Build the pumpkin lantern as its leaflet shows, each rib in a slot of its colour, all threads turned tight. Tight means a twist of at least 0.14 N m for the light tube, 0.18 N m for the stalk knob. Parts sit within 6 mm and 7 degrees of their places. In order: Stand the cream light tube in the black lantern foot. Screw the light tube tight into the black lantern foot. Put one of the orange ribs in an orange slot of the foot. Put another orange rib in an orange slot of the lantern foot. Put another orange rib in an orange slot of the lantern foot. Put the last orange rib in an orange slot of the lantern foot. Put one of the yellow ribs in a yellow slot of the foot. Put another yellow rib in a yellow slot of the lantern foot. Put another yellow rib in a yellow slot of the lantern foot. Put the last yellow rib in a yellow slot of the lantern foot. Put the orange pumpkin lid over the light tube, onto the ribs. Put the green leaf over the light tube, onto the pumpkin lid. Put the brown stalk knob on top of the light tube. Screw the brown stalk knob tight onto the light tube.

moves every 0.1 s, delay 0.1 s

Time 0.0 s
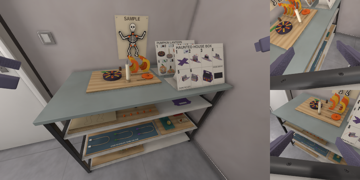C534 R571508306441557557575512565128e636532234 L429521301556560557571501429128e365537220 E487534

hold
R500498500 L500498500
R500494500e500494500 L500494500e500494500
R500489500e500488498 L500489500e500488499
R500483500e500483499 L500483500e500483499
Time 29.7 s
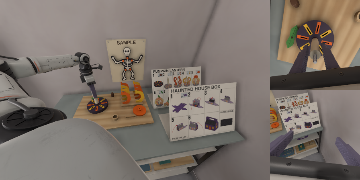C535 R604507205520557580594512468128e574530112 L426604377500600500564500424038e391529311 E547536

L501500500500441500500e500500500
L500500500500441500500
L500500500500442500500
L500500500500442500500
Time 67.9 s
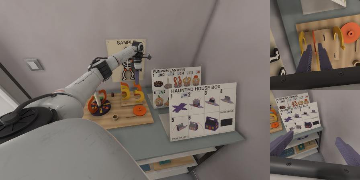C535 R604507205520557580594512468128e574531112 L504595405500600500515500401019e459542346 E547536

L500518501500501500500
L500536502500501501500
L500538502
L500527501
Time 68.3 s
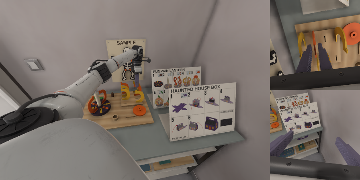C535 R604507205520557580594512468128e574531112 L504605405499600500514500401019e460547345 E547536

L500514499
hold
hold
L500500501500500500481
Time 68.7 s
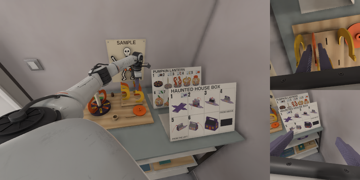C535 R604507205520557580594512468128e574531112 L504610405500600500514500401019e459548345 E547536

hold
hold
hold
hold
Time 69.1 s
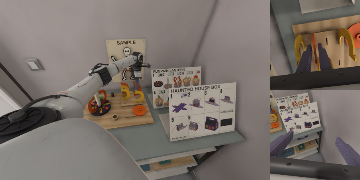C535 R604507205520557580594512468128e574531112 L504610406500600500514500401013e459548345 E547536

hold
hold
hold
L500475500
L500450499
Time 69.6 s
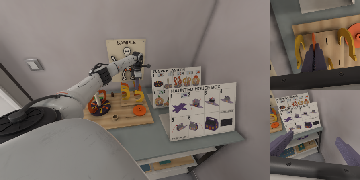C536 R604507205520557580594512468128e574531112 L504606405500600500514500401004e459547345 E547536

L499439498
L498441497500500500500
L496443495500501500500
L494448491500502500500
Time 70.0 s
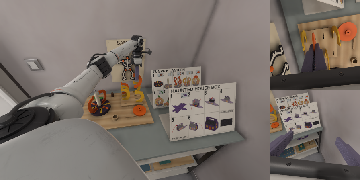C535 R604507205520557580594512468128e574531112 L503580404500600501514501401004e461535346 E547536

L485470482500504500500
L476493474500506501500e455507500
L470510468499508501500e442509495
L467521463498509500500e438510490
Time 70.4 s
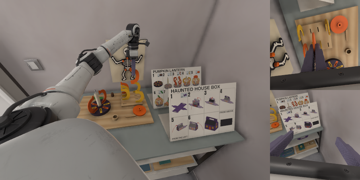C535 R604507205520557580594512468128e574531112 L494574394499600502505502400004e444535345 E547536

L465528460498510500500
L465530460498510500500
L465529460498510500500
L465529460498510500500
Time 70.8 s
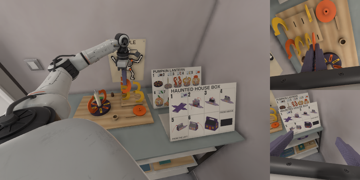C535 R604507205520557580594512468128e574531112 L481584380499600502492501400004e425538340 E547536

L463528461499510500500
L461527464499511500500
L456523475499511500500
L450514493499511500500
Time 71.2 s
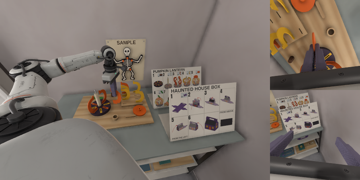C535 R604507205520557580594512468128e574531112 L462597364499600501475501403004e399537322 E547536

L452511506499509500500
L464516510499506500500
L479517508500504500500
L492509504
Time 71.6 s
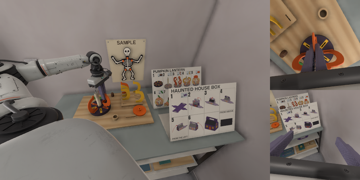C535 R604507205520557580594512468128e574531112 L447602366500600500465500406004e393534314 E547536

hold
hold
L500500500
L500501499
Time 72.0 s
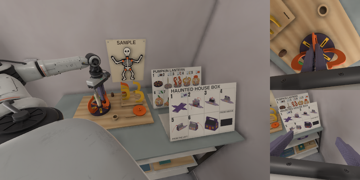C535 R604507205520557580594512468128e574531112 L445603367500600501464501407004e392534314 E547536

L500502498
L500503498499499500500
L500504500
L501506500
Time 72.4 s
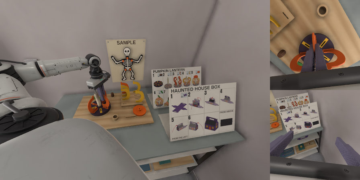C535 R604507205520557580594512468128e574531112 L445605366500600500465500406004e392534314 E547536

L501506500
L500506500
L500506500
L500506500
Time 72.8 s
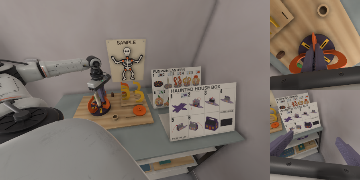C535 R604507205520557580594512468128e574531112 L445607366500600500465500406004e392534314 E547536

L500504500
hold
hold
L500502500500500500514
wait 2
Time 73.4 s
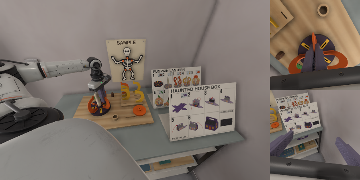C535 R604507205520557580594512468128e574531112 L446608366500600500465500406004e392534314 E547536

hold
hold
hold
L500496500
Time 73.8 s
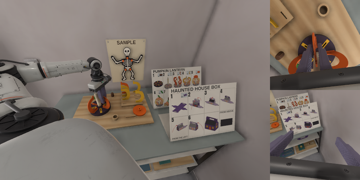C535 R604507205520557580594512468128e574531112 L446608366500600500465500406018e392534314 E547536

L500477500
L500455500e500502500
L501444501500497498500e501505502
L504445505500493496500
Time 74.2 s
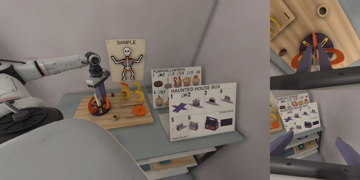C535 R604507205520557580594512468128e574531112 L446595366500600500466500406018e392535314 E547536

L514463521500489495500
L525485539500487494500
L530500549500487494500
L531505552500488494500
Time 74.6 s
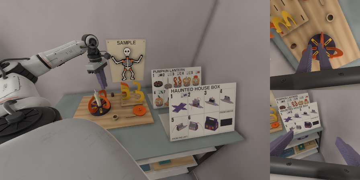C535 R604507205520557580594512468128e574531112 L453583378509600501482502402018e402537325 E547536

L531505552500488493500
L532506551500488493500
L532506552500488493500
L531508550500488494500
